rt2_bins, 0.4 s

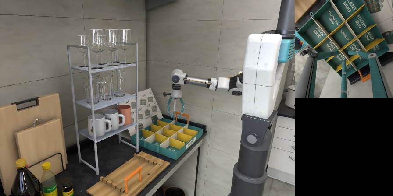R 579 -360 167, 1 0 -100, 42 -91 0, 36, tips 0 -24 200, 21 12 199, -21 12 200. Base. Camera -143 823 746, 60 -74 -31, -77 -63 1

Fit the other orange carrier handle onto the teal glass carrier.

0 111 201 126 127 127 168 203 128 128 128 128 128 128 128 128 128 128 128 128
